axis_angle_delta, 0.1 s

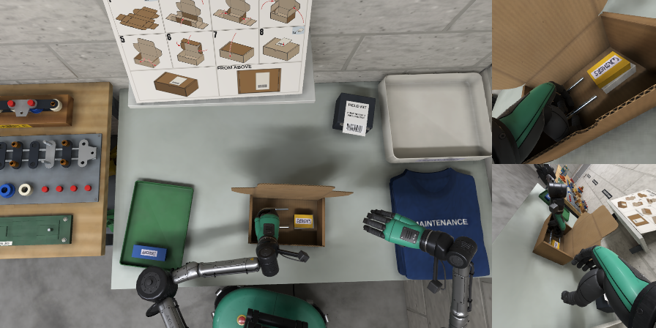R 562 -167 168, 16 20 -97, 9 97 21, 60, tips 15 9 124, 21 84 125, 4 85 125, -13 85 122, -28 87 109. L 509 130 0, -1 0 -100, -99 -16 0, 10, tips 17 -29 107, 18 -65 108, 6 -44 73, -10 -40 66, -22 -39 59. Base. Camera 458 203 1211, 20 5 -98, 22 -98 0

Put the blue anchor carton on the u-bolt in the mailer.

right position: 0.0 0.0 0.0; gripper: 6.0; thumb: 0.0 0.0 0.0; index: 0.0 0.0 0.0; middle: 0.0 0.0 0.0; ring: 0.0 0.0 0.0
left position: 0.0 0.0 0.3; gripper: 1.0; thumb: 0.0 0.0 0.0; index: 0.0 0.1 0.0; middle: 0.0 0.0 0.0; ring: 0.0 0.0 -0.1; little: 0.0 0.0 0.0
base: 0.0 0.0 0.0
